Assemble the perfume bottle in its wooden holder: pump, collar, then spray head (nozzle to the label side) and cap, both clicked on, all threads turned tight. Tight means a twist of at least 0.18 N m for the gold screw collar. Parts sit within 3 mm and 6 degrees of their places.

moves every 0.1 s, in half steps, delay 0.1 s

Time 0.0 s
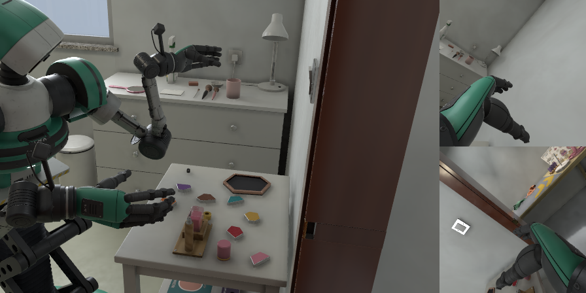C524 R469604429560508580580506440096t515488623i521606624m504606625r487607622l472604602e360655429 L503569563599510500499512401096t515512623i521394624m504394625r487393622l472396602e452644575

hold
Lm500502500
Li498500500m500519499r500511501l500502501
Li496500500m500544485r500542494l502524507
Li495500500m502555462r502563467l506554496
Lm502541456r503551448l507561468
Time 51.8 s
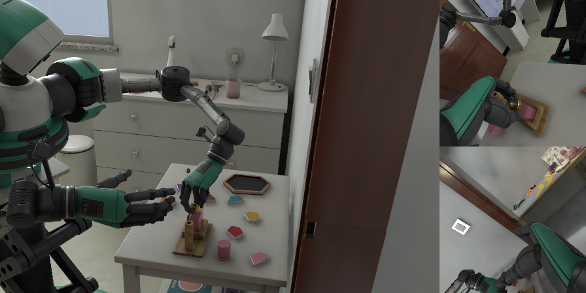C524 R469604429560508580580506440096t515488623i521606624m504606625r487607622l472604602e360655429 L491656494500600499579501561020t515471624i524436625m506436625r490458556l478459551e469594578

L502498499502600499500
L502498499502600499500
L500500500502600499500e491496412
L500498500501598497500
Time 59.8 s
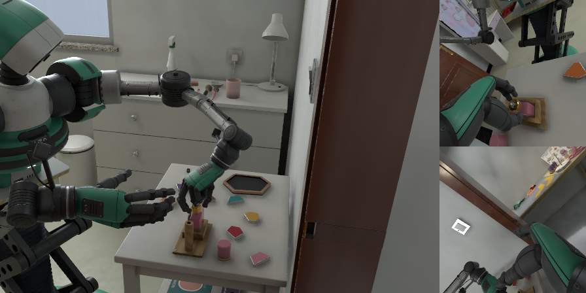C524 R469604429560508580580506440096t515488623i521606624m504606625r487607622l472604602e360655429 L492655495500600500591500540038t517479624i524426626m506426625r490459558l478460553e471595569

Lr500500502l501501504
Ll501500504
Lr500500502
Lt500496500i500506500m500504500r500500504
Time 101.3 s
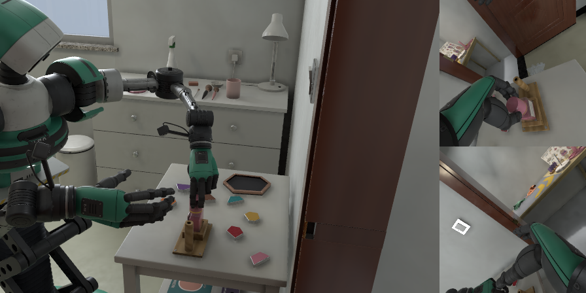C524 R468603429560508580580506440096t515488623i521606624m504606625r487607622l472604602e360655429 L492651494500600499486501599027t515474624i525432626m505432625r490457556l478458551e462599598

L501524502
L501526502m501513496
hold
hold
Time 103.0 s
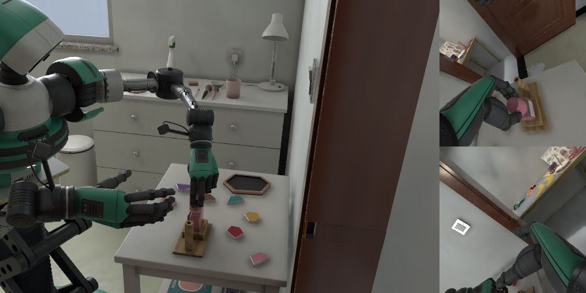C524 R469604429560508580580506440096t515488623i521606624m504606625r487607622l472604602e360655429 L492650494500600500487500599028t515474624i524432626m506432625r490457556l478458551e462600598

hold
Lt501484496i499508498m500507498
L500500500t501500500i500501500m500501500
Lt500501500i500499500m500499500
Lt500501500i500498500m500498500
Lt500501500i500498500m500498500
Lt500502500i500497500m500497500
Lt500508500i499493500m500492500r500502503l500501503
Lt500512500i499488500m500487500r500503504
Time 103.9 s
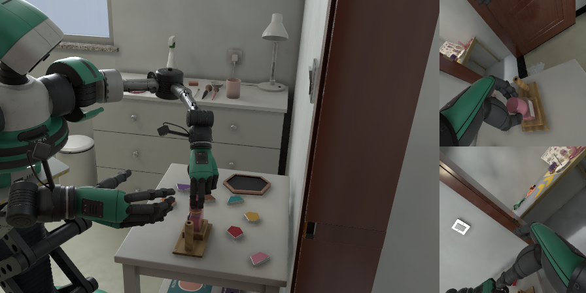C524 R469604429560508580580506440096t515488623i521606624m504606625r487607622l472604602e360655429 L492651494500600500486500599034t515478625i525429626m506429625r490457556l478458551e462600598

Lt500512500i499489500m500489500r500502507l501502506
Ll500501503
Lt500503500r500501503l500500503
Lr500500502l500500502
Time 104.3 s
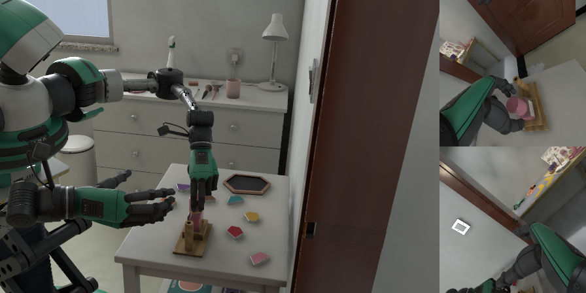C524 R469604429560508580580506440096t515488623i521606624m504606625r487607622l472604602e360655429 L492651494500600500486500599059t515490625i524417626m506416625r490459562l478460556e462600598

Lr500500502
Lr500500502
Lr500500502l500500501
hold
L500494500
L500484500l501501501
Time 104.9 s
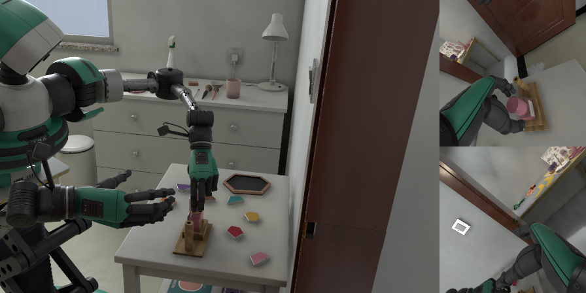C524 R469604429560508580580506440096t515488623i521606624m504606625r487607622l472604602e360655429 L492651494500600500487500599060t515491625i523416626m506416625r490460566l478460559e462600598

L498470501e499484503
L498456501
L499452517496500493500
L495456545486500481500
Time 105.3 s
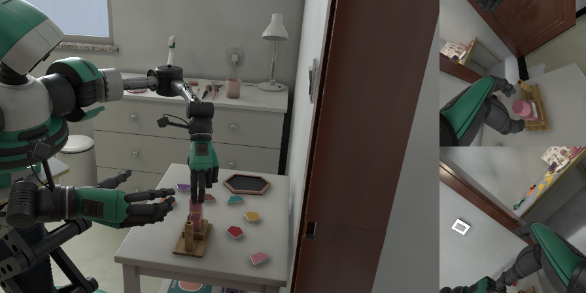C524 R469604429560508580580506440096t515488623i521606624m504606625r487607622l472604602e360655429 L492643495500600499487501599060t515491625i523416626m506416625r490460566l479461560e462597598

L490462567481500472500
L488464573480500470500
L489464570478500471500
L491464569479502473500
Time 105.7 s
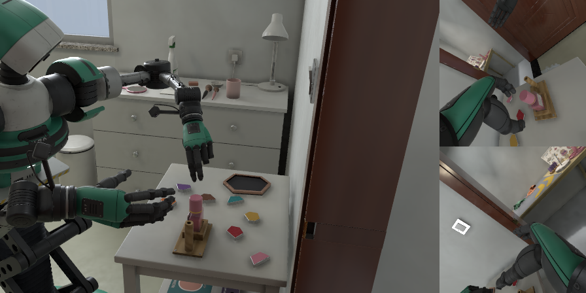C524 R469604429560508580580506440096t515488623i521606624m504606625r487607622l472604602e360655429 L491634508521597485488518598060t515491625i523416626m506416625r490460566l479461560e450596615

L493472554485500479500
L497488525494500490500
hold
hold
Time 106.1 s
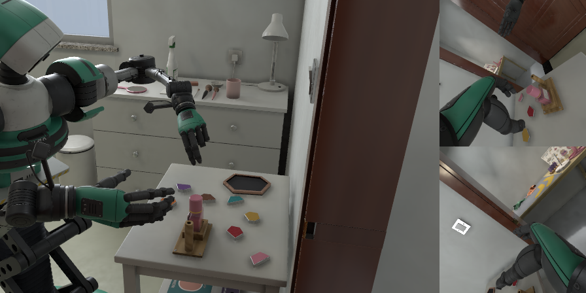C524 R468603429560508580580506440096t515488623i521606624m504606625r487607622l472604602e360655429 L490630517533591476492528596060t515491625i523416626m506416625r490460566l479461560e436595627

hold
hold
L498498501
hold
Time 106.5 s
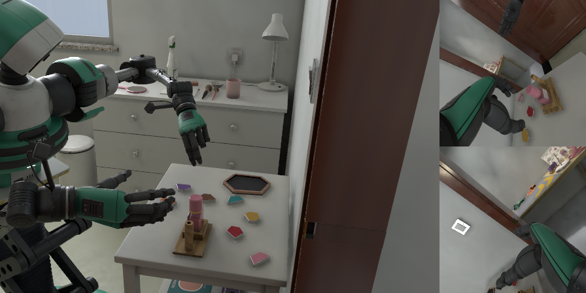C524 R469604429560508580580506440096t515488623i521606624m504606625r487607622l472604602e360655429 L490630517533591476492528596060t515491625i523416626m506416625r490460566l479461560e436595627

hold
hold
hold
hold
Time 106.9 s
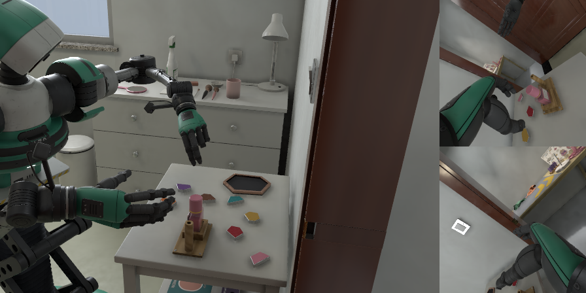C524 R469604429560508580580506440096t515488623i521606624m504606625r487607622l472604602e360655429 L490630517533591476492528596060t515491625i523416626m506416625r490460566l479461560e436595627

hold
hold
hold
hold
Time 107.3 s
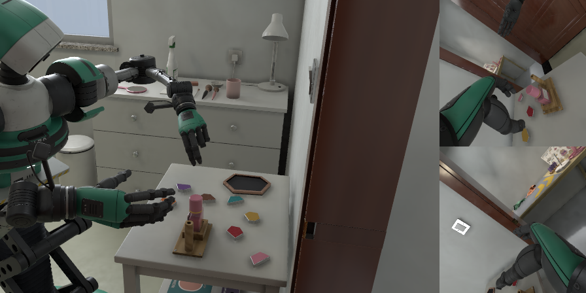C524 R469604429560508580580506440096t515488623i521606624m504606625r487607622l472604602e360655429 L490630517533591476492528596060t515491625i523416626m506416625r490460566l479461560e436595627

done
